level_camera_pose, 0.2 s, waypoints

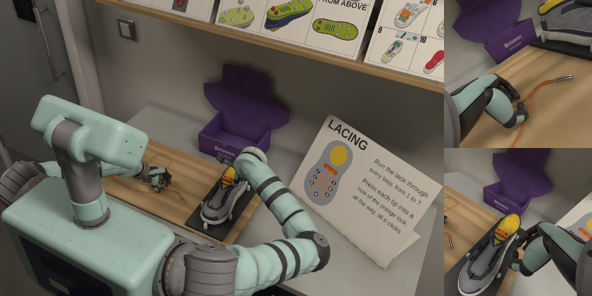R 43 989 977, -40 92 4, 48 17 86, 4, tips 15 28 91, 15 51 92, 6 37 63. L -199 1141 1099, 26 95 -17, -56 0 -83, 3, tips 15 -28 90, 15 -51 91, 6 -36 62. Base. Camera 1150, 0 65 76, 100 0 0
R511747494460592504548517586004t500500500i500500500m500500500 L450785525526595483444500417003t500500500i500500500m500500500 B500500500

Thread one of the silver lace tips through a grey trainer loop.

R511747495460592504548517586004m500499500 L450786525526595483444500417000t500496500i501507501 B500499500
